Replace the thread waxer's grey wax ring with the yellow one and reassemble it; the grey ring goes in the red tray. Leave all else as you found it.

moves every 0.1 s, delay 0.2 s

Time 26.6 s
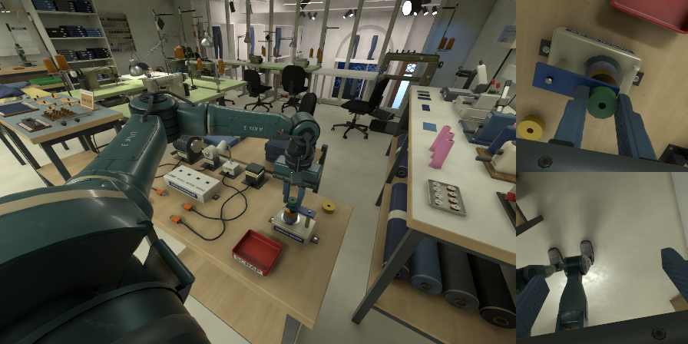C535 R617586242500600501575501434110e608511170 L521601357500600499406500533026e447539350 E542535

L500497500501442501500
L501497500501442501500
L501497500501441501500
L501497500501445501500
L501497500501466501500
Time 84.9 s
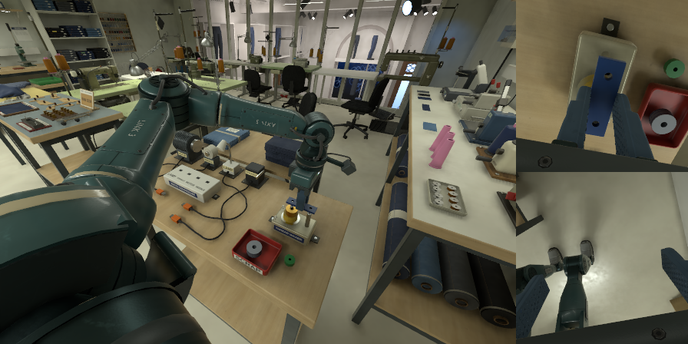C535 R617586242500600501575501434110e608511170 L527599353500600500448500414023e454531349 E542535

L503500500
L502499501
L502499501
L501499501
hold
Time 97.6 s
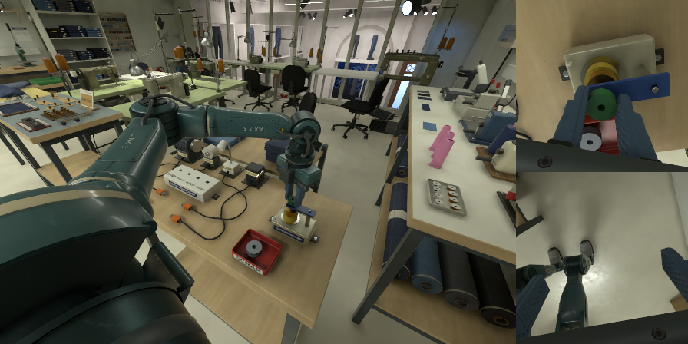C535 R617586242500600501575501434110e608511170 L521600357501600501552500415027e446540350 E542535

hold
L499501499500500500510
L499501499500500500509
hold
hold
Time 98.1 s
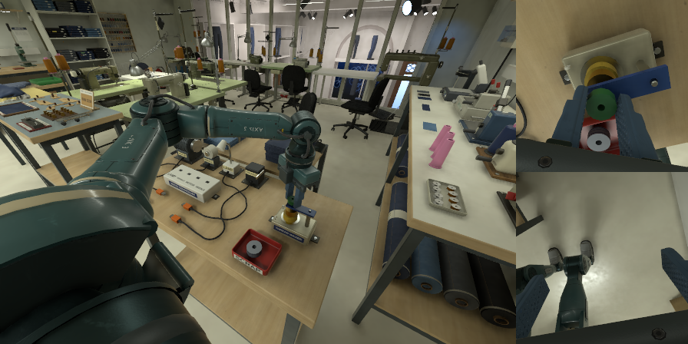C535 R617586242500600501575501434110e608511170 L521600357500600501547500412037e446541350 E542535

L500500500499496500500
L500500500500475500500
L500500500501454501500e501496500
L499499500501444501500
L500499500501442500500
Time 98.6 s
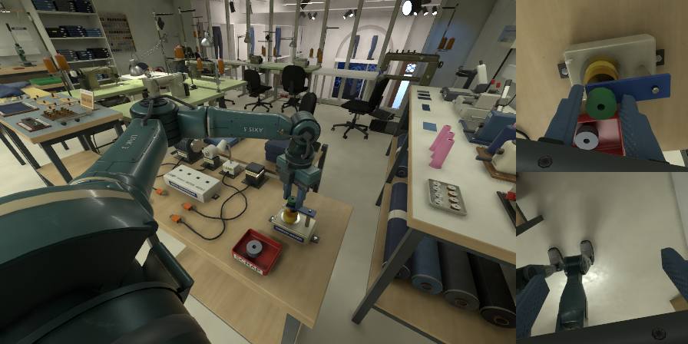C535 R617586242500600501575501434110e608511170 L521600357500600500568500427036e446541350 E542535

L500500500501441499500
L500500500501441500500e500499500
L500500500500442500500
L500500500501442500500
L500500500501441500500e501498500
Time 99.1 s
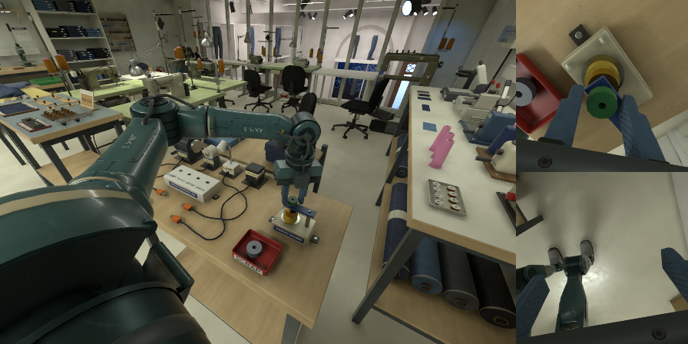C535 R617586242500600501575501434110e608511170 L521600357500600500597500526036e447540350 E542535

L500500500501441500500
L500500500501441500500
L500500500501441500500e501498500
L500500500501442500500
L500500500501442500500
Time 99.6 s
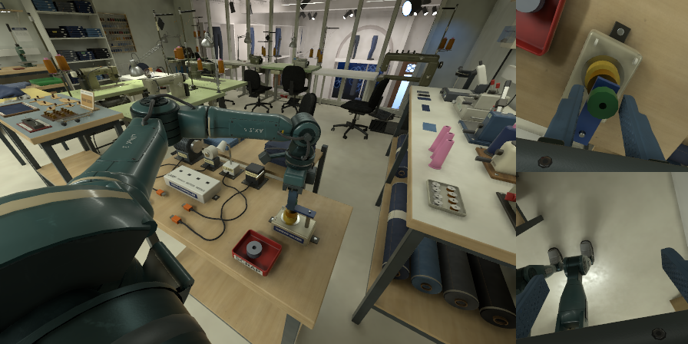C535 R617586242500600501575501434110e608511170 L521601357500600500521500598036e447540350 E542535

L500500500501442500500e499496499
L500500500501441500500
L500499500501442500500
L500499500501442500500
L500500500500441500500
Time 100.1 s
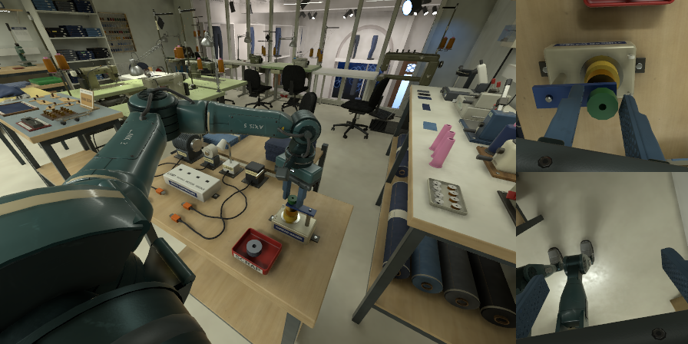C535 R617585242500600501575501434110e607511170 L521599357500600500424500565036e447537350 E542535

L500500500500441500500e500497500
L500500500501442500500
L500500500501442500500
L500501500501442500500
L500500500501446500500
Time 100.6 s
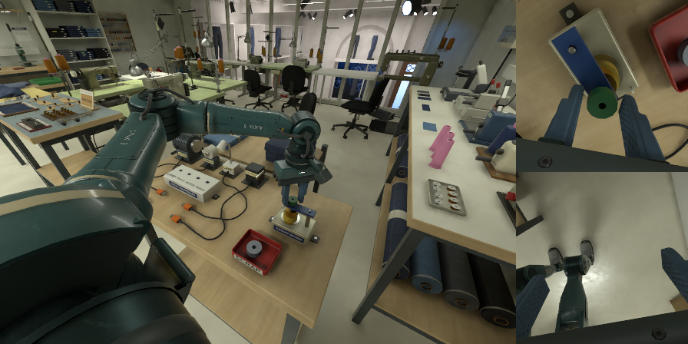C535 R617586242500600501575501434110e608511170 L521600357500600500408500462036e447537350 E542535

L500500500500466500500e501498500
L500500500500487500500
hold
hold
L500500500500501500464
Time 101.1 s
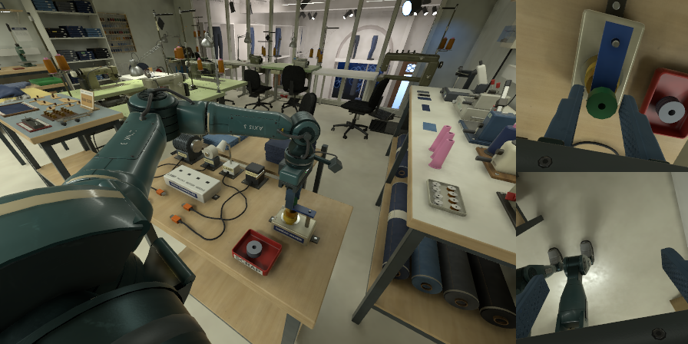C535 R617586242500600501575501434110e608511170 L521600357500600500448500414036e447537350 E542535

hold
hold
hold
L500500500500504500500
L500500500499524500500
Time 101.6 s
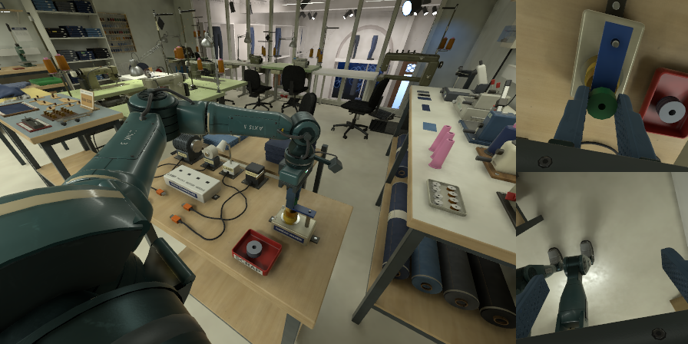C535 R617586242500600501575501434110e608511170 L521600357500600500448500415026e447537350 E542535

L500500500499546500500
L500500500499556500500
L500500500499558500500e501499500
L500500500499559500500
L500500500499558501500
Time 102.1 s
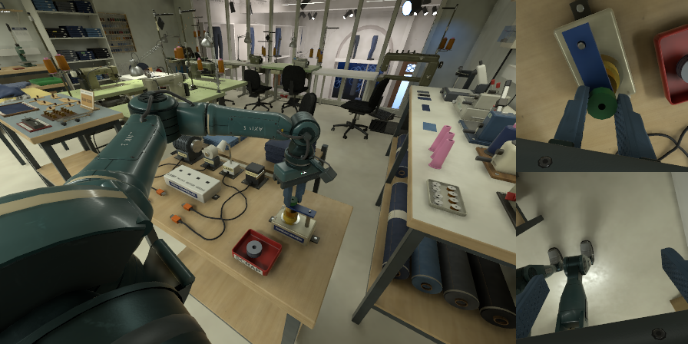C535 R617586242500600501575501434110e608511170 L521600357500600500406501466026e447538350 E542535

L500500500499559501500
L500500500499559500500
L500500500499558500500e501499500
L501500500499558500500
L501500500499558500500
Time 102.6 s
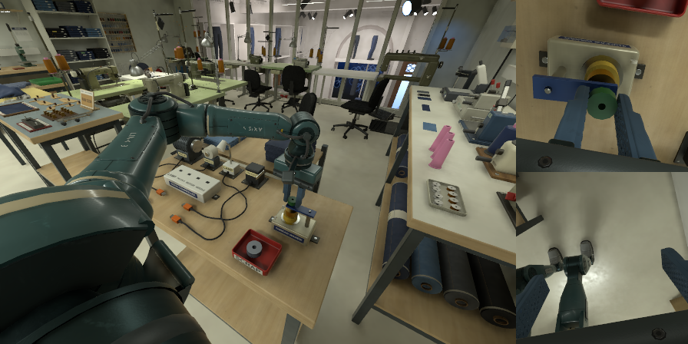C535 R617586242500600501575501434110e608511170 L521600357500600500427500568026e446539350 E542535

L501500500499559500500
L501500500499559500500
L501500499499559500500e500499500
L501500499499558499500
L501500499498558500500
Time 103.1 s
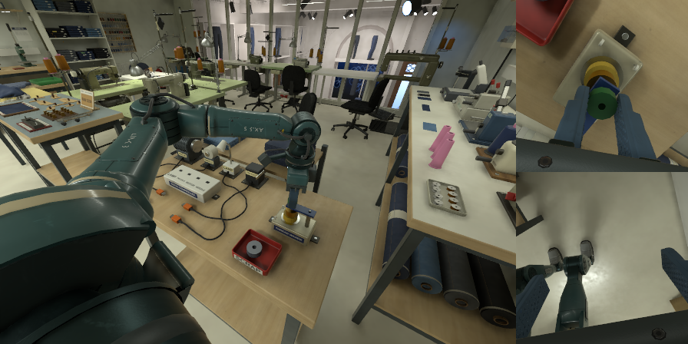C535 R617586242500600501575501434110e608511170 L521600357499600501526499596026e447540350 E542535

L501500499498559500500
L501500499498559500500e501499500
L500500499498558500500
L500500499499558500500
L500500499499558501500
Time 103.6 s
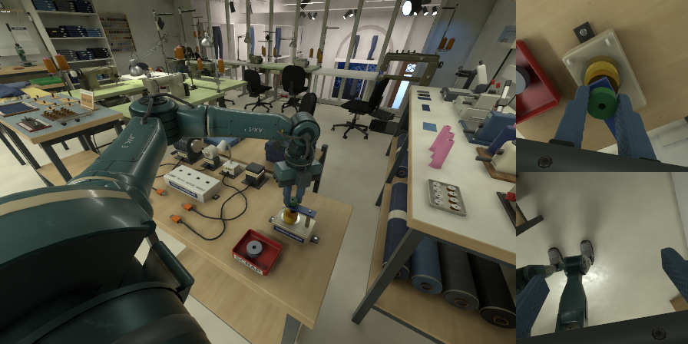C535 R617586242500600501575501434110e608511170 L521600357500600501598500521026e447540350 E542535

L500500499499559501500
L500500499499559500500e501499500
L500500499499554501500
L500500499499534501500
L500500499499512500500
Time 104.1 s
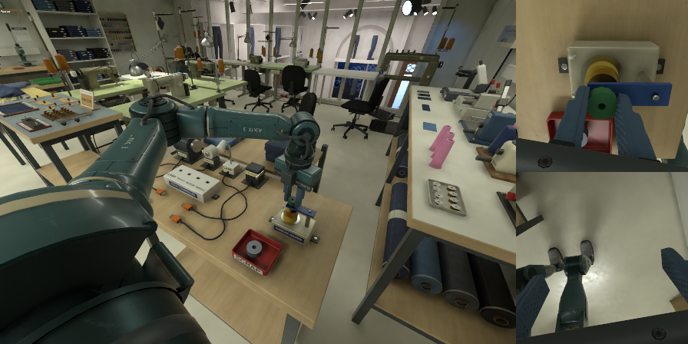C535 R617586242500600501575501434110e608511170 L521600357500600501564500423026e446540350 E542535

hold
L500500499500500500500
L500500499500500500510
hold
hold
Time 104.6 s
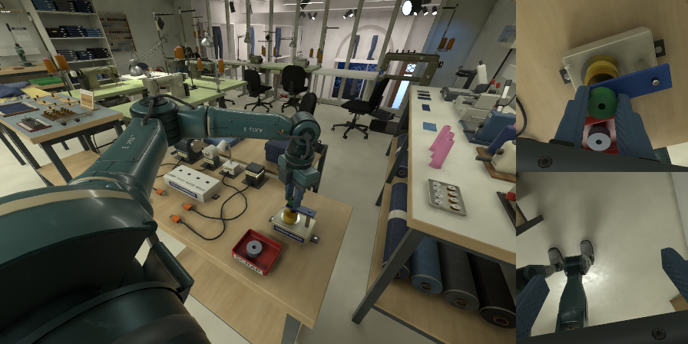C535 R617586242500600501575501434110e608511170 L521600357500600500548500412026e447540350 E542535

hold
L500500501500495500500
L500500501500475500500
L500500500500454500500
L500500500501444500500e501498500
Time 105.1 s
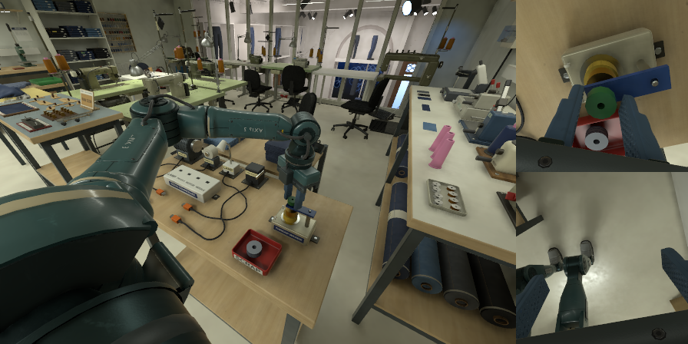C535 R617586242500600501575501434110e608511170 L521600357500600500554500416036e447540350 E542535

L500500500501442500500
L500500500501442500500
L500500500501441500500
L500500500500441500500e501498500
L500500500500442500500
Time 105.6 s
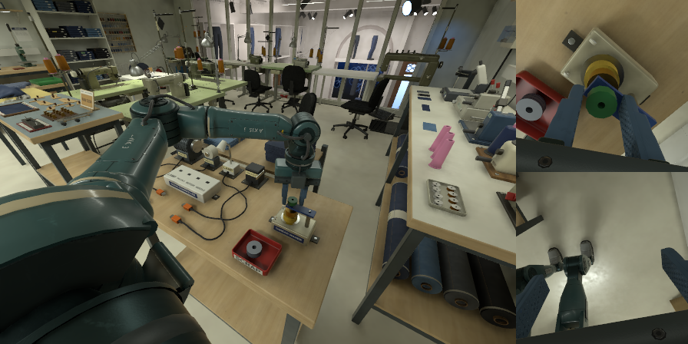C535 R617586242500600501575501434110e608511170 L521600357500600500600500504036e447540350 E542535

L500500500501442500500
L500500500501442500500e501498500
L500500500501442500500
L500499500501441500500
L500500500501441500500e501498500
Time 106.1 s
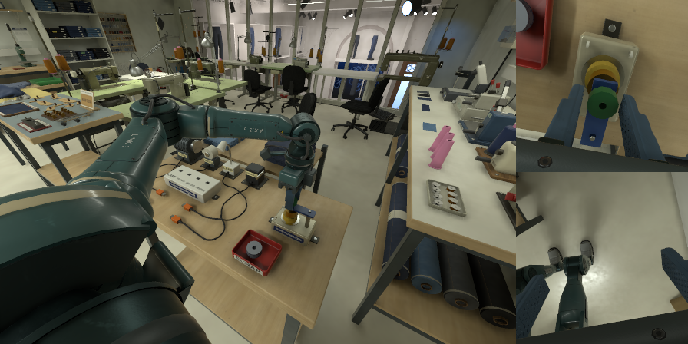C535 R617586242500600501575501434110e608511170 L521601357500600500533500594036e447540350 E542535

L500500500501441500500
L500500500500442500500
L499500500500442500500e501499500
L500500500501441500500
L500500500501442500500
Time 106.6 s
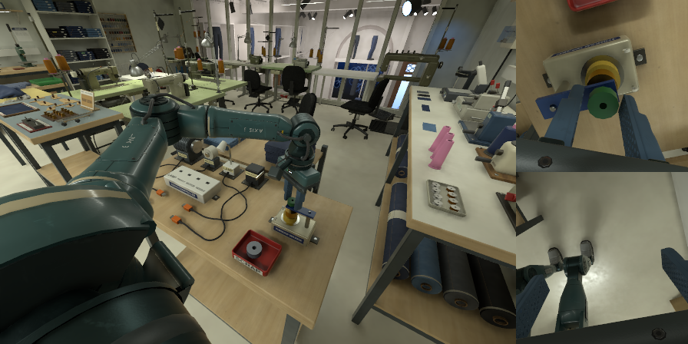C535 R617587242500600501575501434110e608511170 L521601357500600500431500572036e447540350 E542535

L500500500501442500500e502498500
L500500500500441501500
L500500500500442500500
L500500500501442500500e499496499
L500500500501442500500
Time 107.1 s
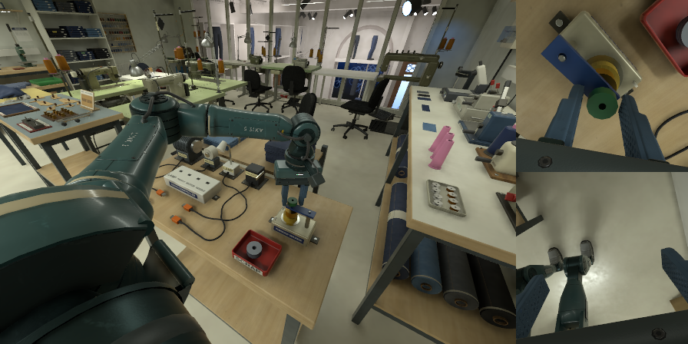C535 R617587242500600501575501434110e608511170 L521601357500600500402500483036e447539350 E542535

L500499500501445500500
L500499500500466500500
hold
L500501500500498500500
hold
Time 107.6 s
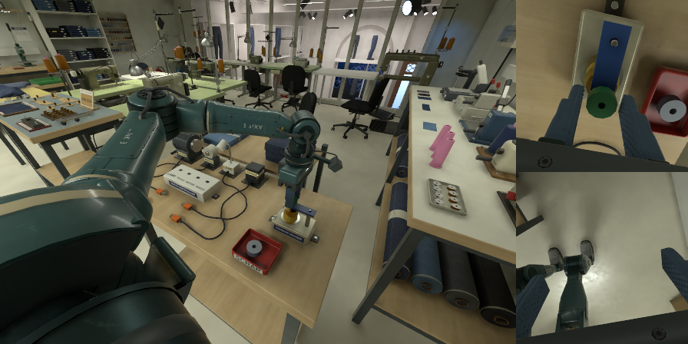C535 R617585242500600501575501434110e608511170 L521599357500600500448500415036e447537350 E542535

hold
L500500500
hold
L500500500500500500464
hold
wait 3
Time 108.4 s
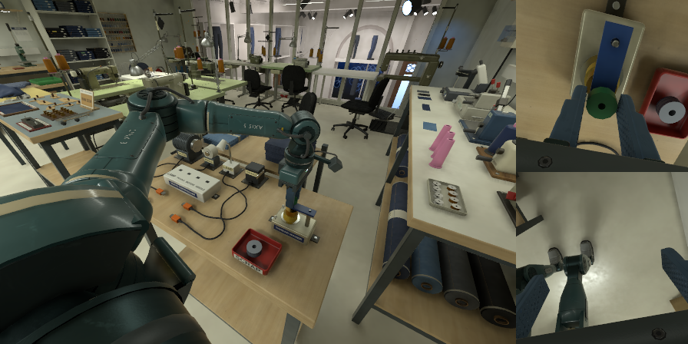C535 R617585242500600501575501434110e608511170 L521600357500600500448500415027e447537350 E542535

hold
L500500500500513500500
L500500500499536500500
L500500500499552500500
L500500500499558500500e500498500
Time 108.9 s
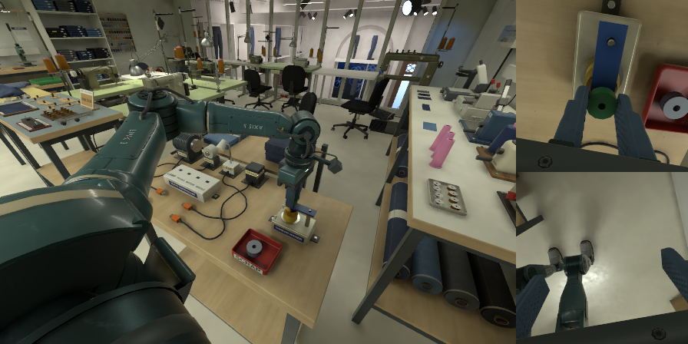C535 R617585242500600501575501434110e608511170 L521600357500600500436500423026e447537350 E542535

L500500500499559500500
L500500500499559500500
L500500500499559500500
L500500500499559500500
L500500500499558500500e500499500
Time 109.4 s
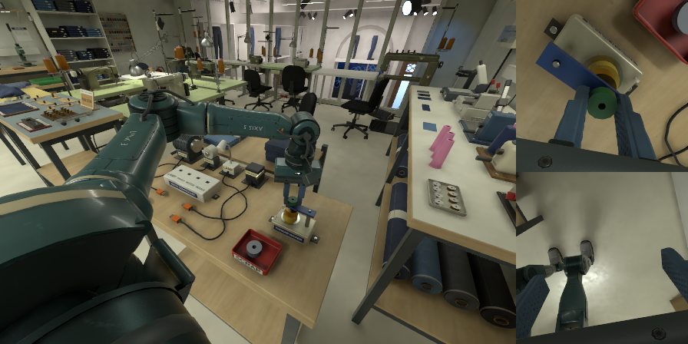C535 R617586242500600501575501434110e608511170 L521600357500600500402500520026e447538350 E542535

L500500500499558500500
L501500500499559500500
L501500500499559500500
L501500499498558499500
L501500499498558500500e499500500
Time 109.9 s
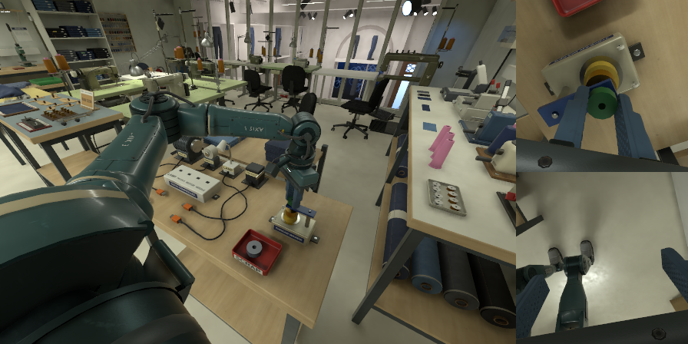C535 R617586242500600501575501434110e608511170 L521600357499600501473499596026e447539350 E542535

L500500499498559500500
L500500499498558500500
L500500499498559500500
L500500499499559500500e501499500
L500500499499559501500
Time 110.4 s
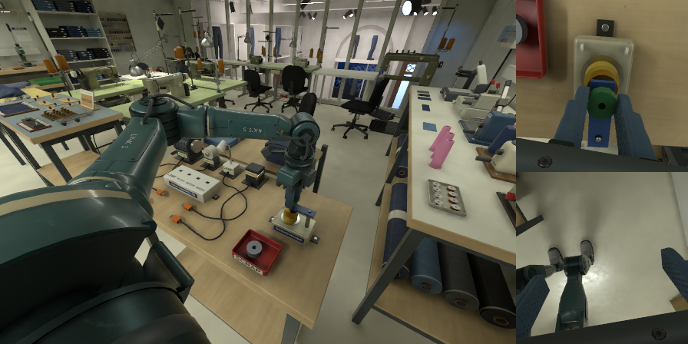C535 R617586242500600501575501434110e608511170 L521601357500600501572499569026e446540350 E542535

L500500499499559501500
L500500499499559501500
L500500499499558501500
L500500499499559501500e501499500
L500500499499558500500
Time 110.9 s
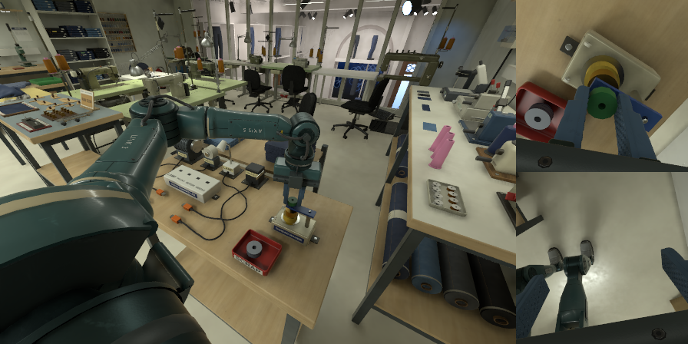C535 R617586242500600501575501434110e608511170 L521601357500600501591500458026e446541350 E542535

L500500499499546500500
L500500499499523500500
hold
hold
L500500499499500500510
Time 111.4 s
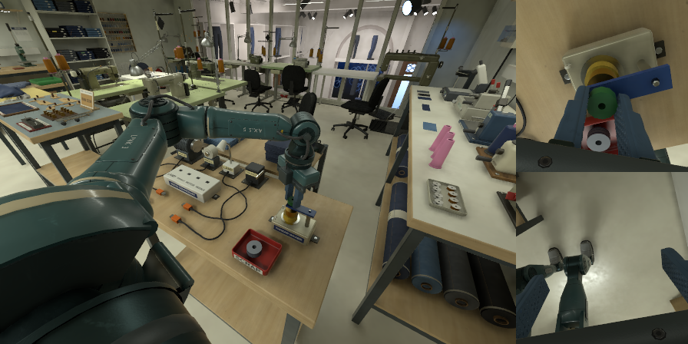C535 R617586242500600501575501434110e608511170 L521600357500600501548501412026e446541350 E542535

hold
hold
hold
L500500501500496500500
L500500501500475500500
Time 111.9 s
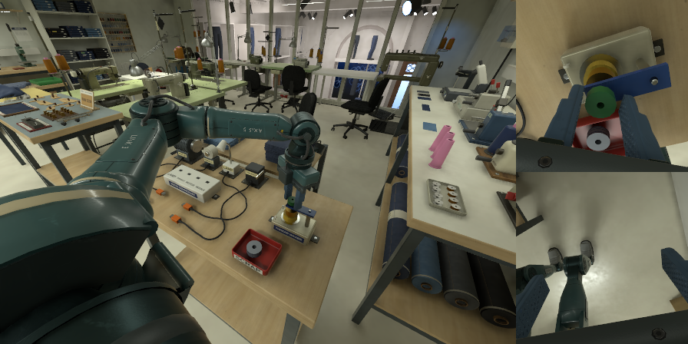C535 R617586242500600501575501434110e608511170 L521600356500600500548500412036e446541350 E542535

L500500500501454501500e501497500
L500500500501444501500
L500500500501442500500
L500500500501442500500
L500500500501441500500e501498500
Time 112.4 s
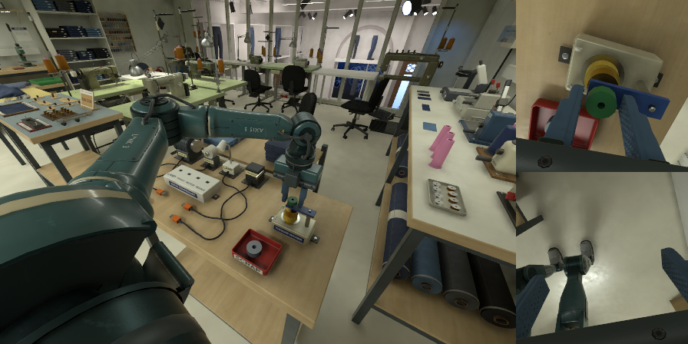C535 R617586242500600501575501434110e608511170 L521600357499600500592501461036e447540350 E542535

L500500500501441500500
L500499500501442499500
L500500500501442500500e500498500
L500500500501442500500
L501500500501442500500
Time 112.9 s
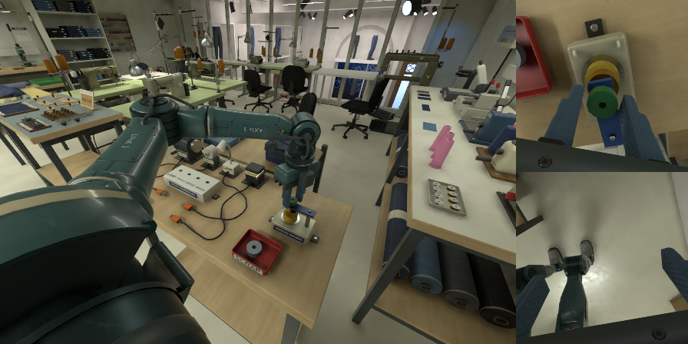C535 R617586242500600501575501434110e608511170 L521600357500600500577500564036e447540350 E542535

L500500500501441500500e500499500
L500500500501442500500
L500500500501442500500
L500500500501442500500e498496499
L500500501501441500500
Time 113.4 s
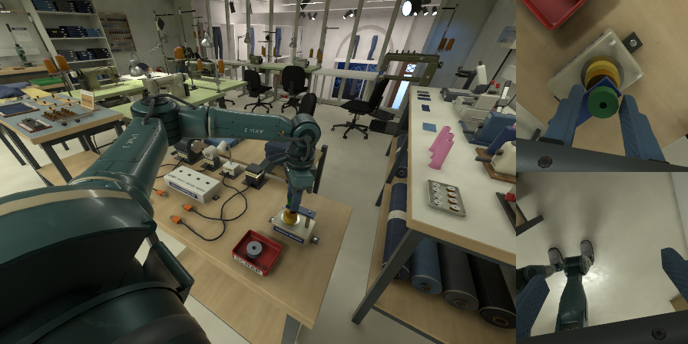C535 R617587242500600501575501434110e608511170 L521601357500600500468500595036e447540350 E542535

L500499500500442500500
L500499500501442500500
L499501500501442500500
L500501500501442500500e500497500
L500500500501442500500
